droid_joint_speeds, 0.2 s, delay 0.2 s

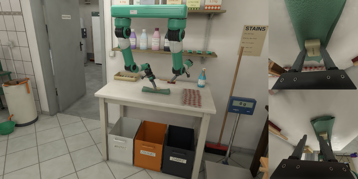R joints 15 18 82 -143 100 94, 384 -157 120, 13 57 -81, -97 23 0, 46. L joints -19 12 76 -157 74 118, 335 -13 34, 10 -43 -90, 97 22 0, 47. Torso joints 519. Base. Camera -1289 -367 666, 88 32 -37, 35 -94 2

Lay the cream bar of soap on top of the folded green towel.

[0.00, 0.00, 0.00, 0.00, 0.00, 0.00, 0.43, 0.01, 0.00, -0.01, 0.01, -0.01, -0.01, 0.22, 0.000, 0.000, 0.000, 0.00]
